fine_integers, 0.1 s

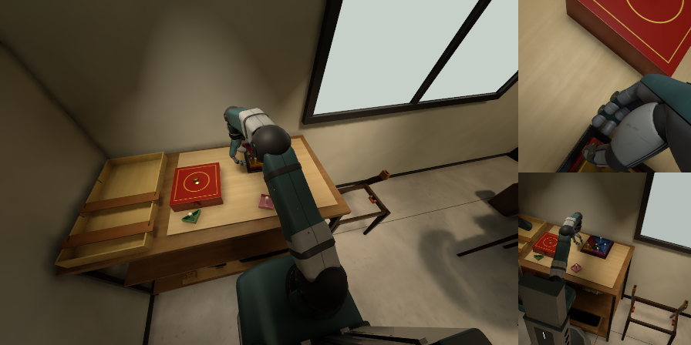R 636 81 117, -13 -61 -78, 2 78 -62, 23, tips 15 28 125, 24 66 126, 6 66 125. Base. Camera 16 156 731, 64 -14 -75, -22 -98 0
63580,8079,11664,-938,-28514,9910,2317,1500,2753,12474,2407,6553,12567,642,6587,12524,0,0,0

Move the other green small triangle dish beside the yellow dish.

61645,10788,11576,-5097,-27238,9699,2290,1510,2683,12479,2407,6531,12562,644,6566,12516,-2,0,0
